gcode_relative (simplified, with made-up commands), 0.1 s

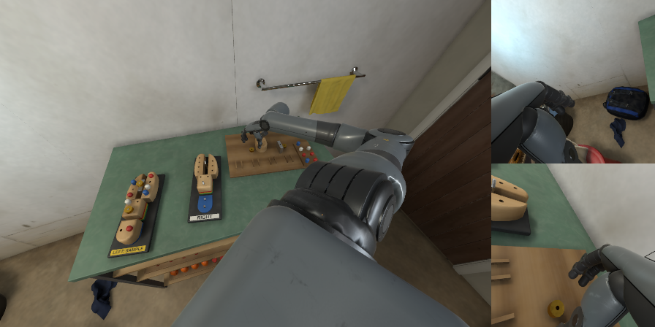R 442 -557 72, -1 0 -100, 100 4 -1, 69, tips 17 4 124, 27 89 125, 6 89 125, -13 40 67. L 414 443 356, 0 0 -100, -100 0 0, 96, tips 17 13 122, 29 -106 123, 6 -107 125, -18 -107 121. Base. Head -52 50. Camera 97 -61 630, 39 -51 -77, -79 -61 0

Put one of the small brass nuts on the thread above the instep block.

T1 G91 G1 X0.0 Y-0.1 Z-0.8 A0.0 B0.0 C0.0 S49.6
T1 M100 (thumb) 0.0 2.5 0.0
T1 M100 (index) -0.3 -3.4 0.0
T1 M100 (middle) 0.0 -4.2 0.0
